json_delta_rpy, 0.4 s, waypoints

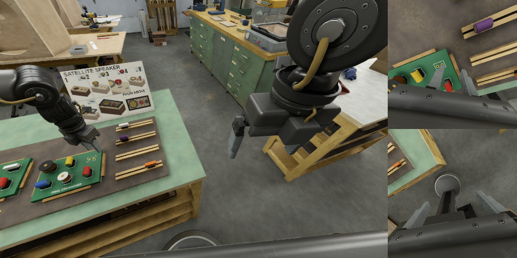R 277 -154 344, 0 0 -100, 0 -100 0, 110. L 488 371 100, -1 0 -100, -33 -94 0, 38. Base. Camera 129 -6 584, 66 -5 -75, -8 -100 0

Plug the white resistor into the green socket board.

{"right": {"position": {"x": 0.0, "y": 0.1, "z": -0.1}}, "left": {"position": {"x": 80.1, "y": -26.5, "z": -0.2}, "rotation": {"roll": -0.1, "pitch": -0.1, "yaw": -25.3}}}
